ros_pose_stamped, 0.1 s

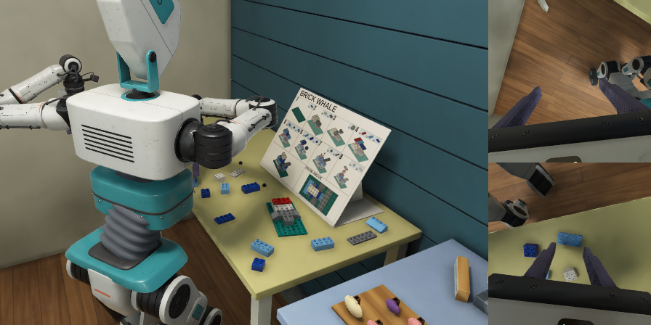R 402 67 841, 0 0 -100, 82 57 0, 61. L 220 440 973, 0 0 -100, 0 -100 0, 128. Base. Camera -722 -735 1569, 79 42 -45, 47 -88 1
right_pose: {position: {x: 0.4023, y: 0.0674, z: 0.8413}, orientation: {x: 0.463, y: 0.886, z: -0.002, w: 0.001}}
right_gripper: {position: 0.0612}
left_pose: {position: {x: 0.2197, y: 0.4399, z: 0.9727}, orientation: {x: 1.000, y: 0.001, z: 0.000, w: 0.001}}
left_gripper: {position: 0.1280}
base: {forward: 0.0000, left: 0.0000, turn_left: 0.000}

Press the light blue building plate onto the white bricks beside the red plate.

right_pose: {position: {x: 0.4013, y: 0.0687, z: 0.8363}, orientation: {x: 0.463, y: 0.886, z: -0.002, w: 0.001}}
